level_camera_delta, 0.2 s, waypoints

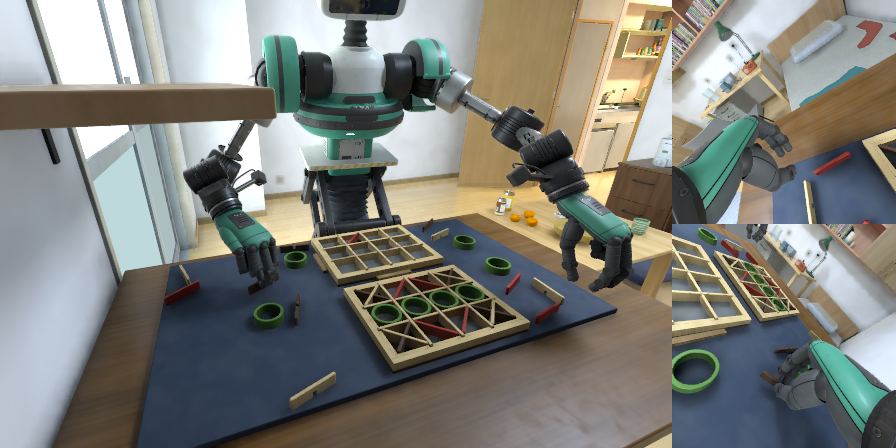R -138 342 530, 10 99 -8, 74 -12 -66, 0, tips 15 39 124, 24 53 125, 6 53 125, -10 40 63, -21 40 57. L 408 301 462, 4 100 -8, -51 8 86, 19, tips 15 -30 124, 23 -63 125, 6 -64 125, -10 -40 66, -21 -39 59. Base. Camera 384, 0 40 92, 100 1 0

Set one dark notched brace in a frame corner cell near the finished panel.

R519482508499500501500t503520492i497489495m499491495r500500497l500500498 L499499500500500500501t500500500i500499501m500499500r500500500l500500500 B500500500
